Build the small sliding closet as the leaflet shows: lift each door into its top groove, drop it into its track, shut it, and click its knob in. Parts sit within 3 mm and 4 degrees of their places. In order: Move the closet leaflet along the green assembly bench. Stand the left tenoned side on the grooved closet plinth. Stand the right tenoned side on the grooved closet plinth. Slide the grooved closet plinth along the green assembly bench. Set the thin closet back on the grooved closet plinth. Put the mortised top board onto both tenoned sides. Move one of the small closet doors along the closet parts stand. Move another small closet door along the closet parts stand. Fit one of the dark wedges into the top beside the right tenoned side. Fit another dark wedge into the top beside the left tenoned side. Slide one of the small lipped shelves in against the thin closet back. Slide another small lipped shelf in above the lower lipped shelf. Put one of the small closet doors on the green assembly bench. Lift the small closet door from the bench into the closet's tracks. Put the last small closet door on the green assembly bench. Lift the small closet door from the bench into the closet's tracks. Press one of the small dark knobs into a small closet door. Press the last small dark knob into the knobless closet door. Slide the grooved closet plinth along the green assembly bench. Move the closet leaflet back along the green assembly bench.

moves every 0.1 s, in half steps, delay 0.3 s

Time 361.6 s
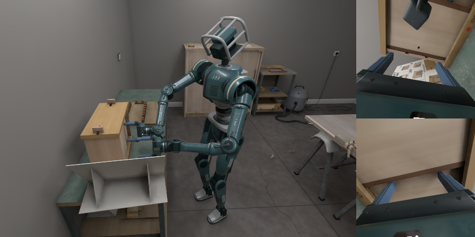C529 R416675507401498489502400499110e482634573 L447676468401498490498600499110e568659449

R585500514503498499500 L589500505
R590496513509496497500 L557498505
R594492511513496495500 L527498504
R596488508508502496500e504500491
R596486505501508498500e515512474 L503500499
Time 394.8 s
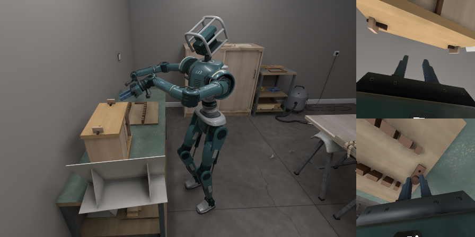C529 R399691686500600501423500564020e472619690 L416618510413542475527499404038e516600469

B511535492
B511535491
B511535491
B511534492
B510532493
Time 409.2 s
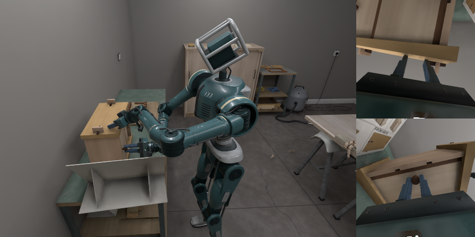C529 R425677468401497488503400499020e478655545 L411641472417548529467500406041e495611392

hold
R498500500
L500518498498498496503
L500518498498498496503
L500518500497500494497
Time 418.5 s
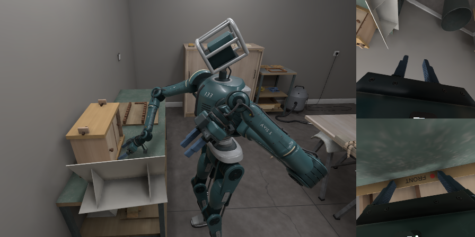C529 R406711500419558495508501400110e467631558 L506602369431570483524500403038e598611358

hold
hold
R504482504
R527466505500502502500
R557456510498504498500e501472534
R571444521496508496500
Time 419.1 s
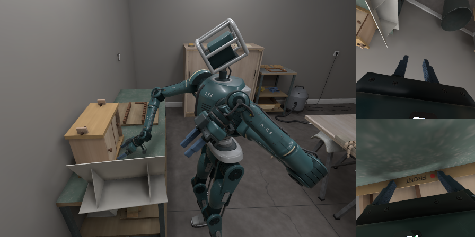C529 R405712500419558495507501400110e467631558 L506602369431570483524500403038e598611358

R564442540491516491500
R552444555486524485500
R549446563484528484500
R549444563484528484500
R549444563484530482500
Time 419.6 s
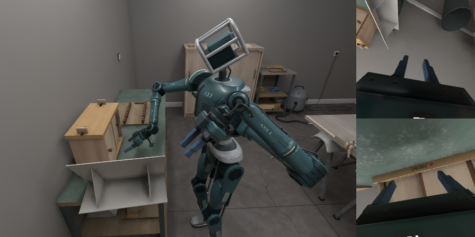C529 R419698505420560498500497400110e468624569 L505602369431571483524500403038e598611358

R547444564482530482500
R545448564482528482500
R545446564482528482500
R544446560484528484500
R542448560484528484500
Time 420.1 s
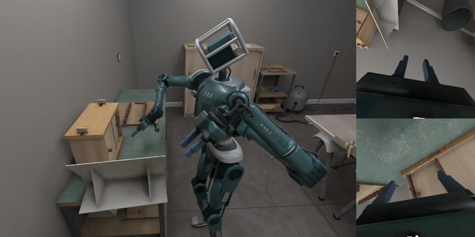C529 R432683522432573507472484405110e477615587 L505602369431571483524500403038e598611358

R538450560482528482500
R538450558482526482500
R538450558482526482500
R540448558482528482500
R544448558482528482500
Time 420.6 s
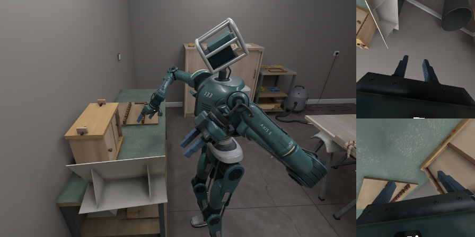C529 R444669539448585510446476419110e495607604 L505602369431571483524500403038e598611358

R548448557484528484500
R555446561484528484500
R559444560484528484500e584518513
R564442560484530482500
R566444557484530482500
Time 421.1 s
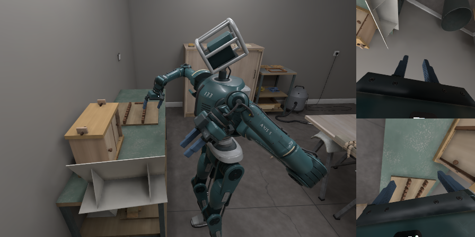C529 R456654555465593507423475441110e517605614 L505602369431571483524500403038e598611358

R564446556486528483500
R557450550488524485500
R538468532493516491500
R516486514498508496500e518496500
R505496506e508488499
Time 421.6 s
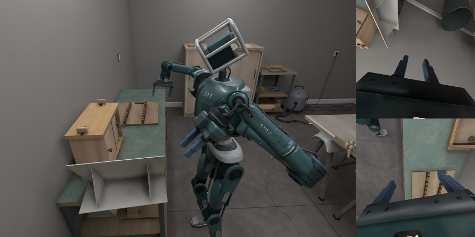C529 R473639571481598500407482468110e538610616 L505602369431571483524500403038e598611358

Re502492500
R500500502500500498500
hold
hold
hold
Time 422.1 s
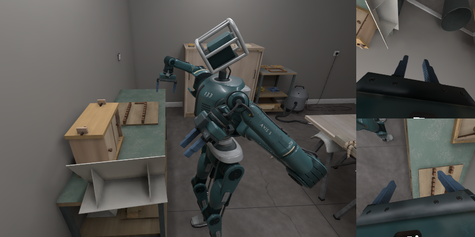C529 R478634575485599498404485475110e543610616 L505602369431571483524500403038e598611358

B500500496
B500499485
B499499470
B499498455
B498498443
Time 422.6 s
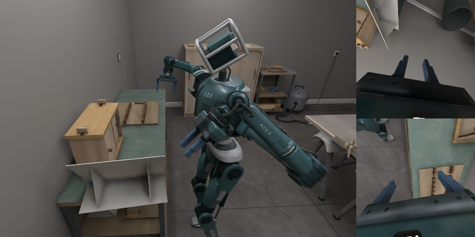C529 R479634576486599498404485476110e544610616 L505602369431571483523500403038e597611357

B498498436
B498498432
B499497433
B499497438
B498498445
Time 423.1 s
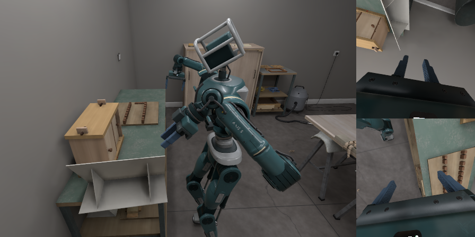C529 R497634591485599500401485493110e568610618 L485602382429571496505500400038e574611354

B498499457
B499499471
B500500487
hold
hold
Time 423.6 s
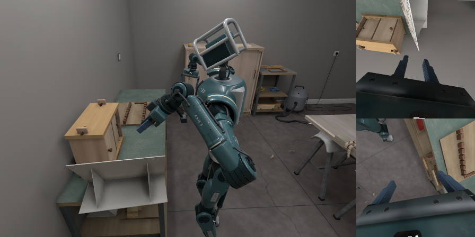C529 R522634604486599503402485516110e598610615 L465602404430571512483499401038e545611357

hold
hold
hold
hold
L497506499510488497512
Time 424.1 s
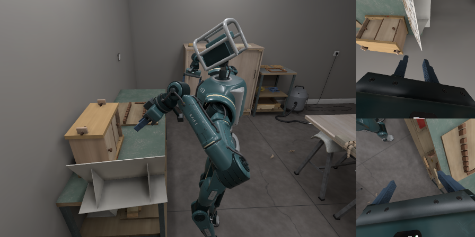C529 R525634605486599504403485518110e601610615 L463602406430571513481500402038e542611357

L493512500519476493500
L491516501523472491500
L493516500523472491500
L492514498523472491500
L492514498523472491500
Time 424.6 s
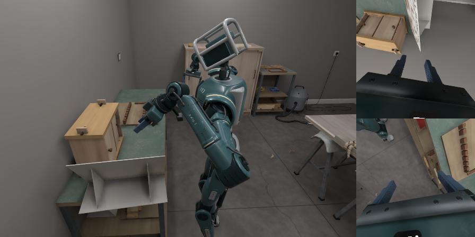C529 R525634605486599504403485518110e601610615 L462603406431572512493509401050e541610357

L493516500523472491500
L493516500523472491500
L493514500523472491500
L493514500524472493500
L493516500524472493500
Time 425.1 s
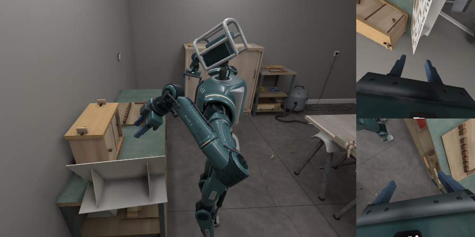C529 R525634605486599504403485518110e601610615 L460608405435575509521530407050e540609357

L493516500523472491500
L493514500523474491500
L493514500523474491500
L493514500523472491500
L493514500523472491500
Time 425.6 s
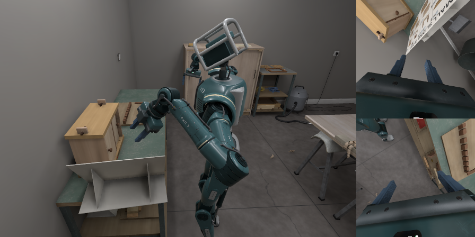C529 R525634605486599504403485518110e601610615 L458612405437578509545545423050e540608357

L493516500523472491500e492502502
L494516501523472491500e489506502
L493514500521472492500e494498501
L491514501521472492500e497496499
L491514501523472491500e497498499
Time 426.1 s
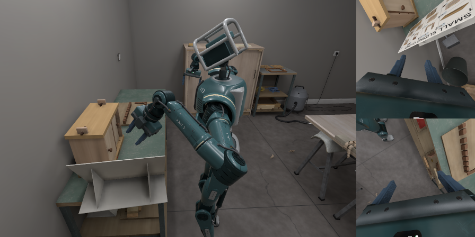C529 R525634605486599504403485518110e601610615 L456616405442580510566555449050e539608357

L493514500523472491500
L494514501523472491500
L494514501523472491500
L493514500523472491500
L491514501524472493500
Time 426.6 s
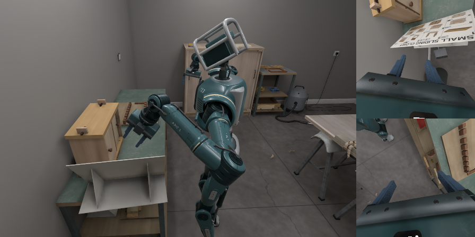C529 R525634605486599504403485518110e601610615 L454620405445583512581556481050e537607357

L492514502524472493500
L494514501521474492500
L496508500513486495500
L499502498503496498500
L500500500
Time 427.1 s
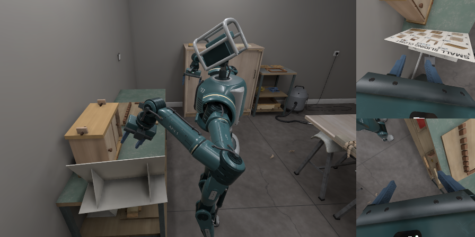C529 R525634605486599504403485518110e601610615 L452624406448584516585550517050e537607357

hold
L500500500502498499500
L497506499510488497500
L494512501519478493500
L491514501523472491500
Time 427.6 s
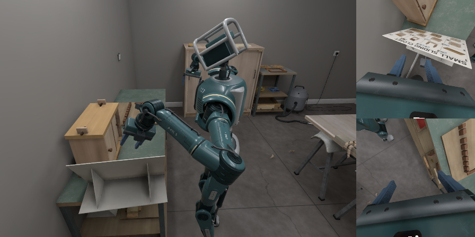C529 R525634605486599504403485518110e601610615 L451625406448584517585547525050e537607357

L491514501523472491500
L492514502524472493500
L493514500523472491500
L491514501523472491500
L492514502523472491500
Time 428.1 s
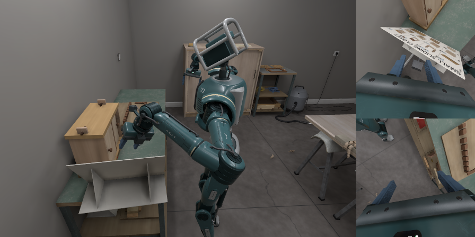C529 R525634605486599504403485518110e601610615 L449628406450584521580536548050e537606357

L492512502521472492500
L491512501521472492500e503508501
L491514501524474493500
L491512501524472493500
L493514500523472491500
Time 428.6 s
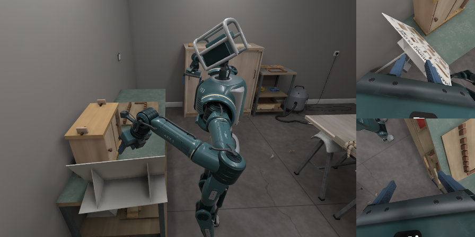C529 R525634605486599504403485518110e601610615 L447632406450583525565517574050e538606357

L491514501523472491500
L491514501523472491500
L491512501523474491500
L491512501523472491500
L491514501523472491500
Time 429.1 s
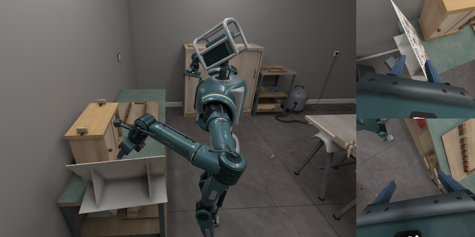C529 R525634605486599504403485518110e601609614 L445635406449581529542494590050e538607357

L491514501522472494500
L491512501522472494500
L493512500523472491500
L490512499523472491500
L490514499521474492500
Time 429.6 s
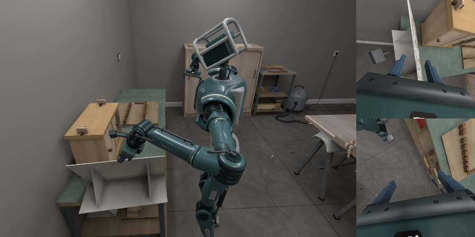C529 R525634605486599504403485518110e601609614 L442639407447578533516471595050e539607357

L493512500519478493500
L496506500513486495500
L498502501506492499500
hold
L500500500
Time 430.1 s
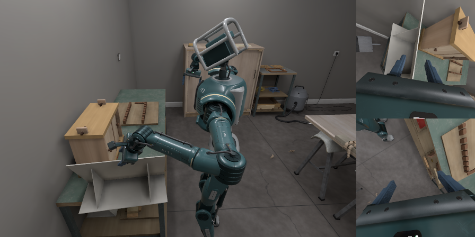C529 R525634605486599504403485518110e601609614 L440643407444576535490452587050e539606357

hold
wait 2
E502500
E517500
E545500
E578500
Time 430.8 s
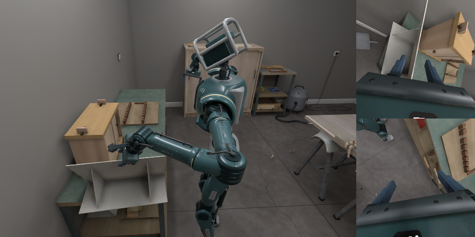C529 R525634605486599504403485518110e601609614 L440643407444575535486450586050e539606357

E608500
E627500
E633500
E624500
E601500
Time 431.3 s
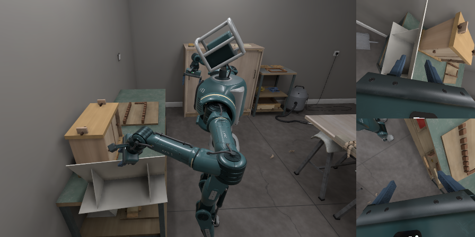C529 R525634605486599504403485518110e601609614 L440643407444575535486450586050e539606357

E567500
hold
hold
hold
hold
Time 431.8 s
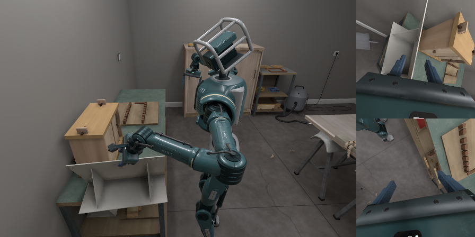C529 R525634605486599504403485518110e601609614 L440643407444575535486450586050e539606357

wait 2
L497504501
L486520511501502498500
L473536521
L464548526
L463550525
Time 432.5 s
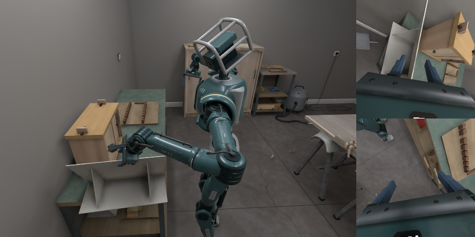C529 R525634605486599504403485518110e601609614 L439644407444575535486450586050e539606357

L470542519
L479528513
L490514507
hold
hold
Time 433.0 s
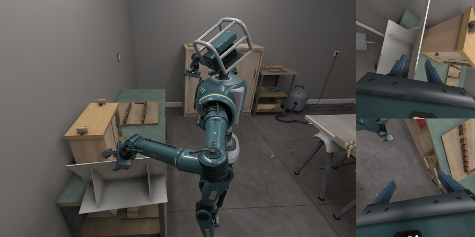C529 R525634605486599504403485518110e601609614 L430656413445575536487450585050e527605358

L500498500500500500460
L500498500500500500460
L500500500500500500460
L500500500500500500463
hold
hold
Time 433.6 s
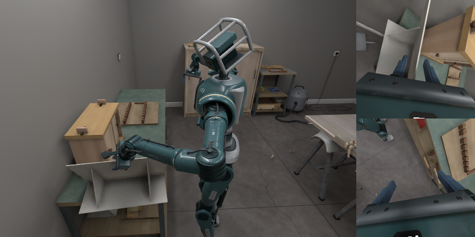C529 R525634605486599504403485518110e601609614 L430657414444575535487450586037e526605358

hold
hold
hold
hold
L505486498
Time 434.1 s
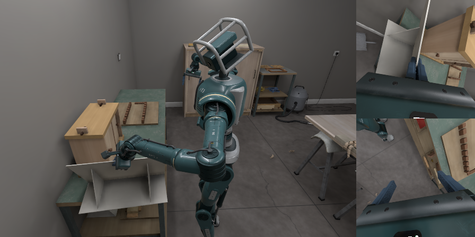C529 R525634605486599504403485518110e601609614 L429657414444575535487450586003e525605358

L514474498500502500500
L535472496502504501500
L556480492502506501500e561508492
L575490489502508501500e581516495
L586496488502510501500
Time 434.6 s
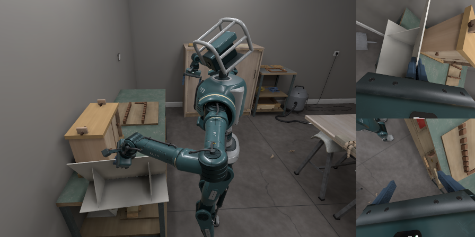C529 R525634605486599504403486518110e601609614 L432653413445576535487451586003e527605358

L580498492502516501500
L567502497500522500500
L547500503500524500500
L537500506502528501500
L526498510502530501500
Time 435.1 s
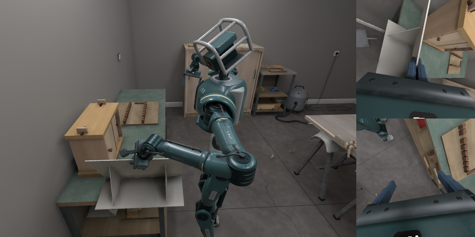C529 R525634605486599504403485518110e601610615 L452652411449575542498450587003e547608357

L516498514500528500500
L507500518500528500500
L501500522502528501500
L501498522502528501500
L502498525501528498500
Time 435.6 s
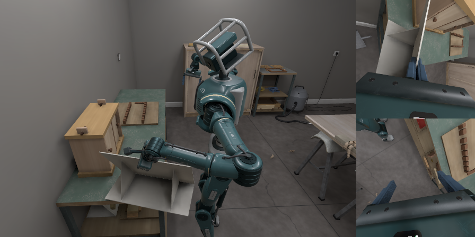C529 R525634605486599504403485518110e601610615 L460652414465575555524450583003e551609358

L501498527501528498500
L500498529502528501500
L501498533502528501500
L499500537500528500500
L496500540500530500500
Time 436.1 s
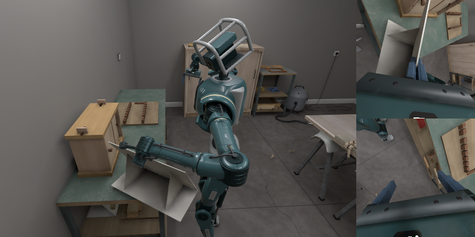C529 R525634605486599504403485518110e601610615 L461652420480575563544449574003e542608357

L491498544500528500500
L489498550501528498500
L486498551501528498500
L481498553500528500500
L477498557500528500500
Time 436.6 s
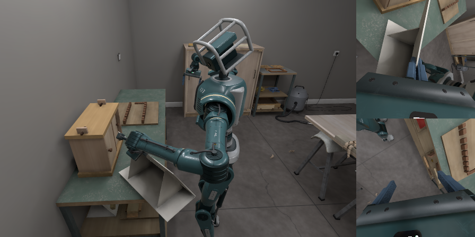C529 R525634605486599504403485518110e601610615 L459652431498575566563450559003e528606358

L471498559502530501500e414484541
L467498560502530501500e413482547
L461498564500528500500
L459498567500528500500
L457498573500528500500
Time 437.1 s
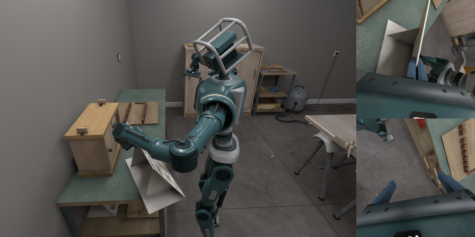C529 R525634605486599504403485518110e601610615 L453652447518574564577449538003e505603365

L455498572500526500500
L454498574500526500500
L456500570502524501500e434500595
L466508551502516501500
L482514527500508500500
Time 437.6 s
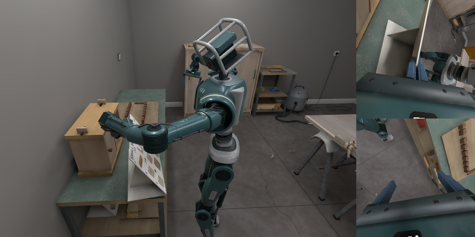C529 R525634605486599504403485518110e601610615 L441652466535575557585449515003e481601385

L493518510
L496518505500502500500
L497512503
L499506502
hold
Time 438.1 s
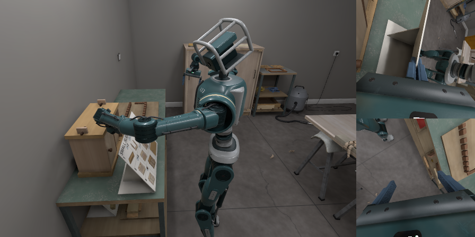C529 R525634605486599504403485518110e601610615 L434655476541575552586449505003e471603401

hold
L500500500501500498500
hold
hold
L502500501500500500537
hold
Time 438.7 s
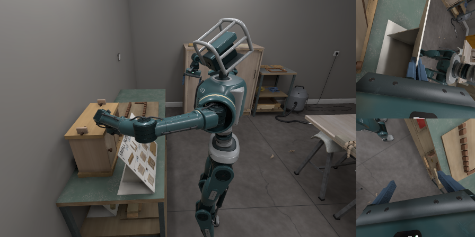C529 R525634605486599504403485518110e601610615 L434657477541575552586449505003e470604402

hold
hold
hold
hold
L499498497
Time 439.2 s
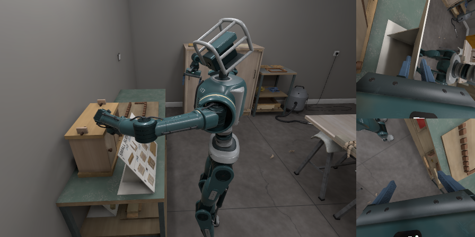C529 R525634605486599504403485518110e601610615 L434657477541575552586449505030e470604402

L491486490
L483468479
L473450466
L473438457500500500540e500472500
L499438467e510470483
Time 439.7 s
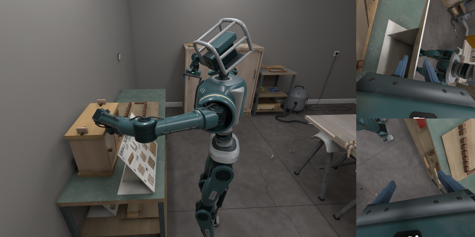C529 R525634605486599504403485518110e601610615 L433654475541575552586449505040e470603402

L532446482e521474463
L560454494e528480451
L576458501e534480447
L582460504e535480452
L573464504501502498500
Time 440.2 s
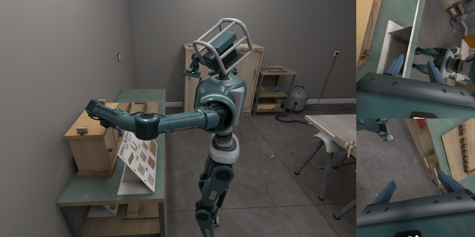C529 R525634605486599504403485518110e601610615 L434639467541575552586450505065e473597398

L547476503
L521490503
L506498501
hold
hold
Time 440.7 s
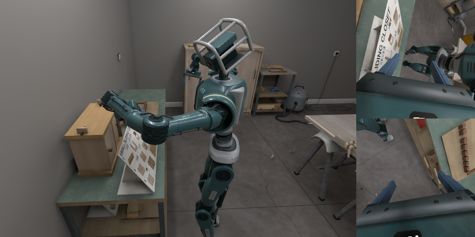C529 R525634605486599504403485518110e601610615 L451630468541575552586449505080e481593386

hold
hold
hold
hold
hold
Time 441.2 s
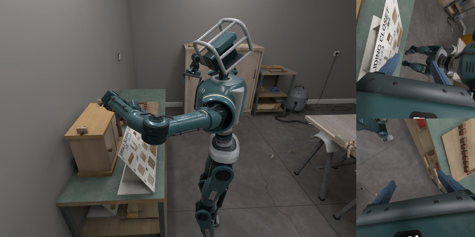C529 R525634605486599504403485518110e601610615 L451630468542575552586449504080e481593386

hold
hold
hold
hold
hold
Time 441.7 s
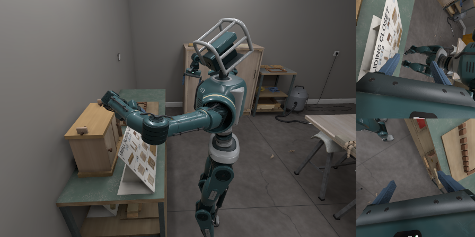C529 R525634605486599504403485518110e601610615 L451630468542575552586449504080e481593386

done
